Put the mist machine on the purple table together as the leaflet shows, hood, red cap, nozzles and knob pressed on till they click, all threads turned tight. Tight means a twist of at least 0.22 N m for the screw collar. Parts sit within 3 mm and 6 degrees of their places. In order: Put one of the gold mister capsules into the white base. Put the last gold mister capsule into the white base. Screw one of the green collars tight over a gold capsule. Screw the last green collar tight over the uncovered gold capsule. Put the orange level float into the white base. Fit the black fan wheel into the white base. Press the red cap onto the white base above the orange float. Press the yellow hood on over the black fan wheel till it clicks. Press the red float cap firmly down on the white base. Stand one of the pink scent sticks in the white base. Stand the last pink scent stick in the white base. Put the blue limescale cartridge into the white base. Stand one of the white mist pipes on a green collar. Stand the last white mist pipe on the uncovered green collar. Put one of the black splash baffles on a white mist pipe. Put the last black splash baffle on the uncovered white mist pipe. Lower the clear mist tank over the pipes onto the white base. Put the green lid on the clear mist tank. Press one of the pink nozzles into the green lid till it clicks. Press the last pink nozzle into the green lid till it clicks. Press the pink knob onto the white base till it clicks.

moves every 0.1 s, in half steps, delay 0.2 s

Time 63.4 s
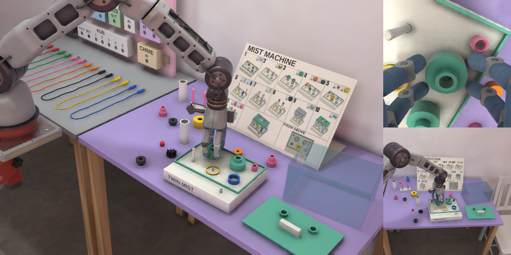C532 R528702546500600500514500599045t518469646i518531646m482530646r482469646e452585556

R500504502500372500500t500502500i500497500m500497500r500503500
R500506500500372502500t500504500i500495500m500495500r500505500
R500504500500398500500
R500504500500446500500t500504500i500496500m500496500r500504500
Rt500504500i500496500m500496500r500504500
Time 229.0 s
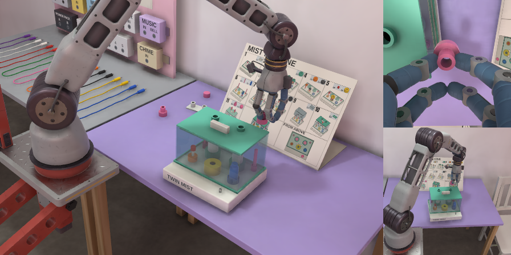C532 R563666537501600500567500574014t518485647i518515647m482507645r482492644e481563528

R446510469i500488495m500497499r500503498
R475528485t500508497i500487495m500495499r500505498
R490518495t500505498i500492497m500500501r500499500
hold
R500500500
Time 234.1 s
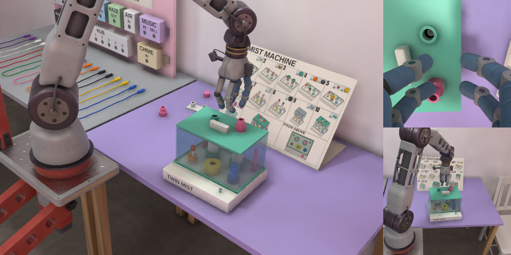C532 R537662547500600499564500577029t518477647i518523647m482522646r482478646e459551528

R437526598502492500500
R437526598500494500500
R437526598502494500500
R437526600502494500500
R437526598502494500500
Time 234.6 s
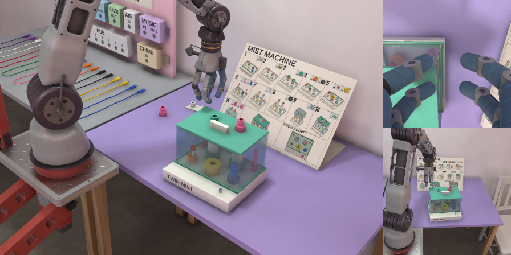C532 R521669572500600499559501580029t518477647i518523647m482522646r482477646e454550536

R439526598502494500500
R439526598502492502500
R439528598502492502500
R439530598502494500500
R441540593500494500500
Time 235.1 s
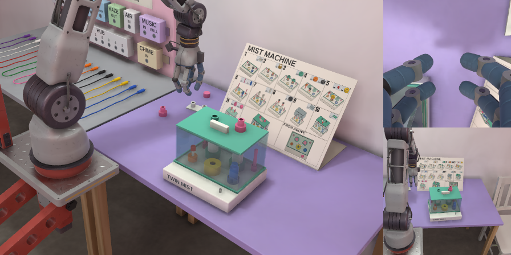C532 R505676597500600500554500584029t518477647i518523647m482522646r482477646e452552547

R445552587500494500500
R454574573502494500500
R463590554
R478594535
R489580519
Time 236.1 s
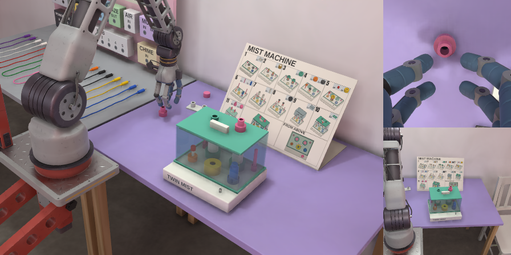C532 R489704622501600500550499587029t518477647i518523647m482522646r482477646e457566574

R494536500498500502500t500503500i500498500m500499500r500501500
R494544500t500506500i500494500m500496500r500505500
R498534500t500509500i500491500m500492500r500508500
R500522500t500506499i500494499m500489500r500511500
Rt500506499i500494499m500496500r500505500
Rt500501500i500499500m500495500r500505500
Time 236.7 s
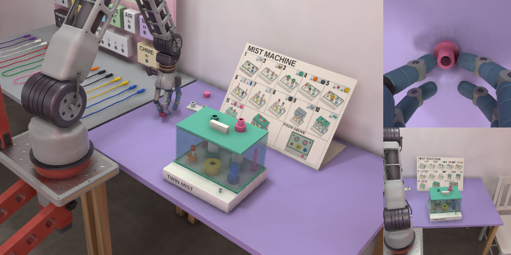C532 R489711622500600500550501587019t518483647i518518647m482519646r482481647e459570578

Rt500503499i500496499m500498499r500503499
Rt500507497i500490497m500492497r500508497
Rt500511495i500485494m500488494r500512494
Ri500484494m500489495r500511495
R504492492t500511496
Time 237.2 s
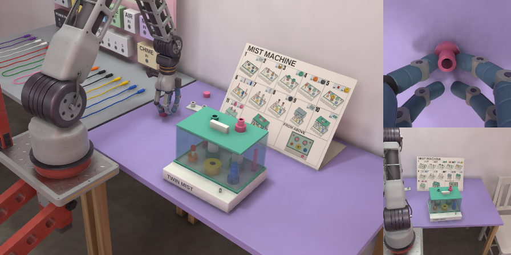C532 R489712622500600500550500587014t518485647i518516647m482511645r482490646e460570579

R511472477m500493497
R524454459
R535442438500498500500
R542438424
R545436417
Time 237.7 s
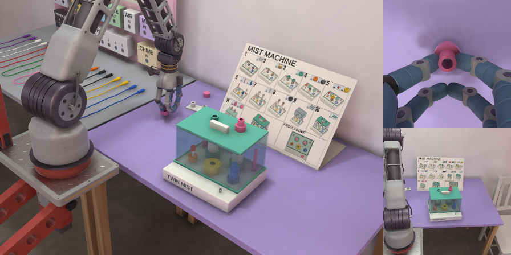C532 R491707618500600500550500587013t518486646i518515646m482506643r482494644e459567574

R545438417
R545438417
R544438419
R544438419498498500500
R546438419
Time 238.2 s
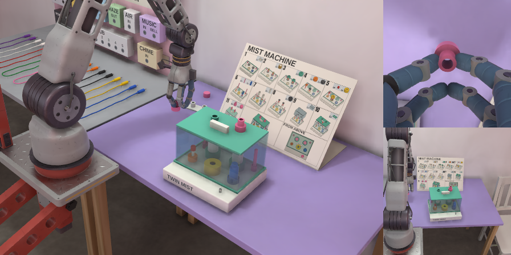C532 R502691597500600500549500587012t518486646i518515646m482506643r482494644e458556555

R546436419
R546436419
R546438419500498500500
R545440417
R543438417
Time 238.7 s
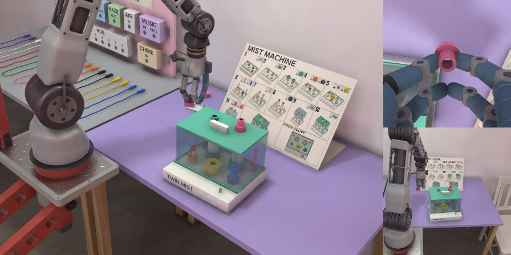C532 R513675577500600500548500588012t518486646i518515646m482506643r482494644e453550540

R546438419
R546438419
R546458419
R544492421
R533528438
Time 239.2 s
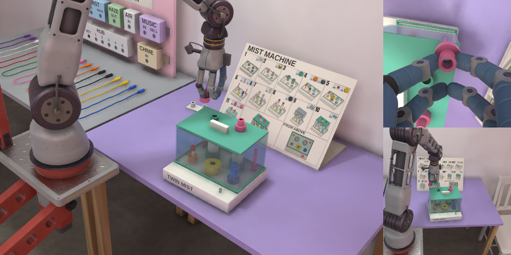C532 R525659556499600501547500588012t518486646i518515646m482506643r482494644e449547530

R518544467
R505540490498498500500
R502522498
hold
hold
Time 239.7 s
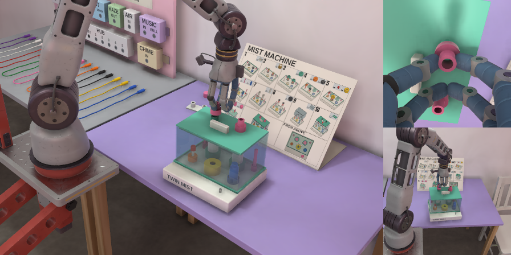C532 R532664543499600500547500588012t518486646i518515646m482506643r482494644e455549527

Rt500513494i500481491m500490495r500510495
R498504502t500520490i500471485m500480489r500519489
R496508504500502500500t500522489i500468483m500477487r500523487
R496508502i500468483r500523487
R498506500
R500506500
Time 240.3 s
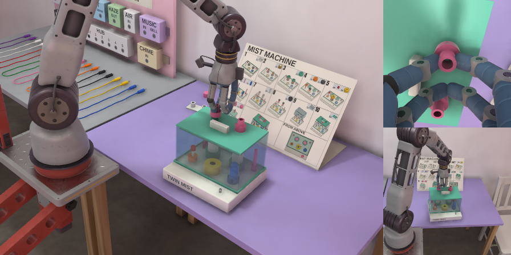C532 R532665544499600500547501588011t518487646i518514646m482505643r482495643e456549527

R500506500
R500504500
hold
hold
R500508500
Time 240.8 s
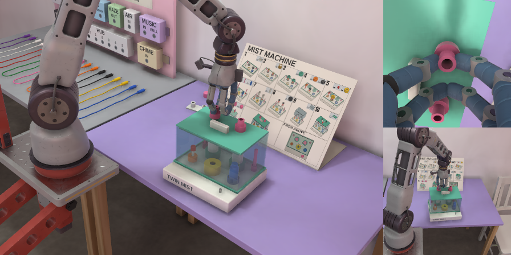C532 R531667544499600500547501588011t518487646i518514646m482505643r482495643e456550528

R500516500
R500520500
R500520500
R500520500
R500518500
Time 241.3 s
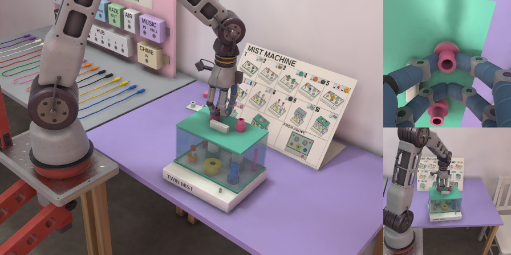C532 R532668544499600500547500588011t518487646i518514646m482505643r482495643e457550528

hold
R500512500
R500506500
R500500500
R500498500
hold
R500500500
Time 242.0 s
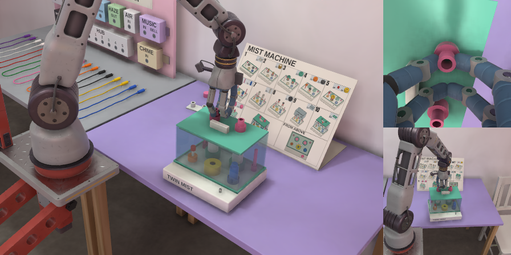C532 R531669544499600500547501588011t518487646i518514646m482505643r482495643e458550528

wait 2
Rt500512495i500483493m500488494r500512494
R500498500t500499500i500499500m500499500r500501500
Ri500501500m500501500r500499500
hold
Rt500500499i500500499m500500499r500500499
Rt500499500i500500499m500501500r500500499
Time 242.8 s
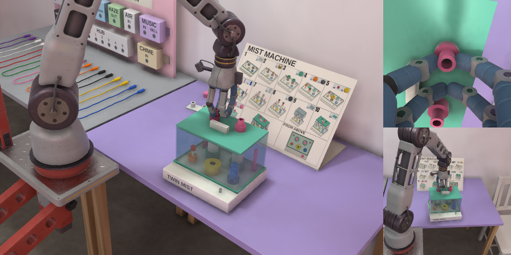C532 R531668544499600500547501588014t518485647i518515646m482506644r482494644e457550528

Rt500495500i500504500m500505500r500495500
Rt500493500i500507500m500510502r500489502
Rt500495500m500511502r500489502
Rt500501500i500501500m500507502r500493502
R500478502t500499500i500502500m500507501r500493501
R500446504t500495500i500505500m500509501r500491501
R500440530t500493500i500506501m500509501r500491501
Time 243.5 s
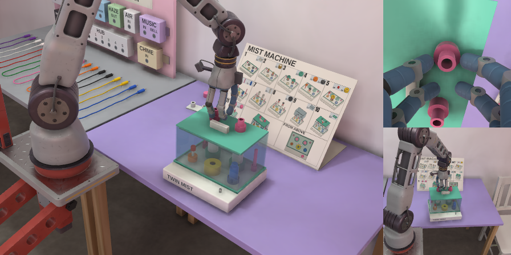C532 R531668544499600500547501588028t518478647i518522646m482518645r482483645e457550528

R498462564
R495498592
R494524601
R494542605
R494546605
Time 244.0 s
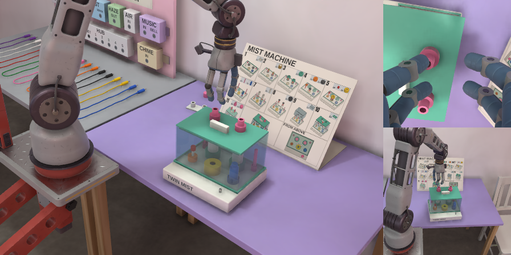C532 R531659555499600499547501588039t518473647i518527647m482527647r482473647e453549530

R494548605
R494548605
R494546605
R494546605
R494546605
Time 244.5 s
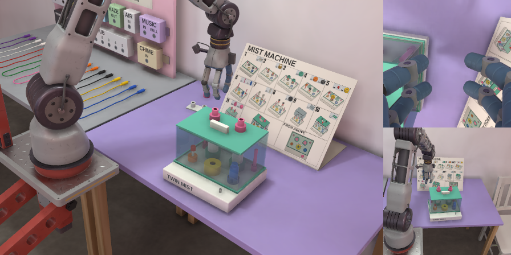C532 R529670581499600499548501588039t518472647i518527647m482527647r482473647e462554544

R494548605502500498500
R494546605
R494546603
R496546604
R496546604
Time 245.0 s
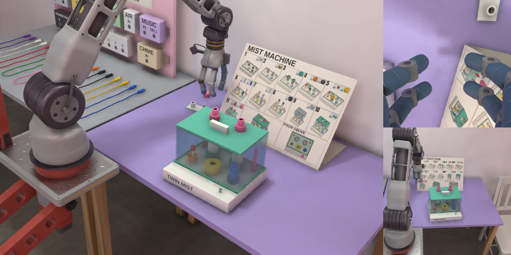C532 R527682608500600499548501588039t518472647i518527647m482527647r482473647e469564560

R494546605
R494546603
R494548605
R494548605
R494546605
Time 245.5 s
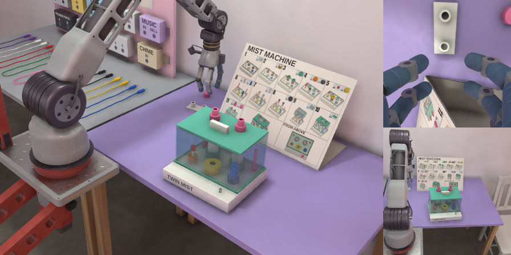C532 R526694634500600499548501588039t518472647i518527647m482527647r482473647e473578577

R494544603
R495540590
R496534572
R498520544502502498500
hold
